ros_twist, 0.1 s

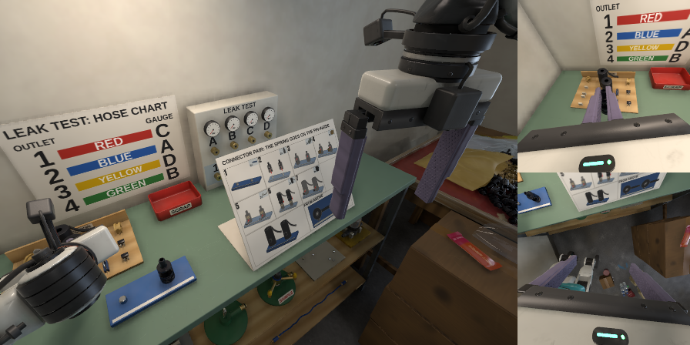R 364 -248 339, 0 0 -100, 0 -100 0, 128. L 537 273 173, 71 47 -52, 56 -83 2, 12. Base. Camera 156 -21 557, 80 -19 -56, -23 -97 0

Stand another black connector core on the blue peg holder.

right_twist: {linear: {x: 0.000, y: 0.000, z: 0.000}, angular: {x: 0.00, y: 0.00, z: 0.00}}
right_gripper: {position: 0.128}
left_twist: {linear: {x: -0.088, y: -0.163, z: -0.105}, angular: {x: 0.25, y: -0.36, z: -0.46}}
left_gripper: {position: 0.000}
cmd_vel: {linear: {x: 0.000, y: 0.000}, angular: {z: 0.00}}
